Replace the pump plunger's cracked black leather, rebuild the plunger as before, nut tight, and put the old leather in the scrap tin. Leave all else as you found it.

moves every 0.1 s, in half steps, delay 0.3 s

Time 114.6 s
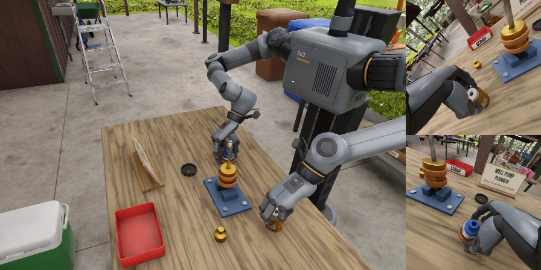C535 R521650428516594470406505466031t513513623i526577625m506544566r487541558e515604538 L549640357500600501587499549038t516480623i526425625m506426624r486458556e652551362

R499400473t507531493m500501499r500502499 Li501511498m499514496
R498398468500502500500e485474448 Li501511498m499514496
R497398464e486472443 Li501511498m499514496
R498398460500502500500 Li501511498m499514496
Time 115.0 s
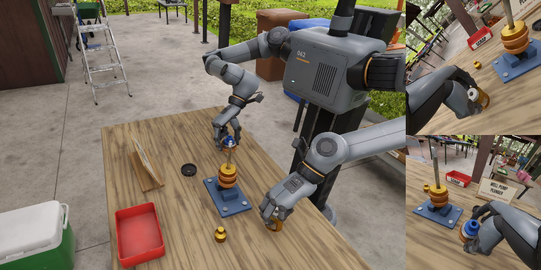C535 R521631424515594470406505467032t514512624i526577625m506544564r487542556e510597532 L549640357500600501587499549038t516480623i526425625m506426624r486458556e652551362

R497398456 Lt502476494i501511498m499514496
R497402449500502500500 Li501511498m499514496
R495412443498504499500 Li501511498m499514496
R495432432498504499500 Li501511498m499513496
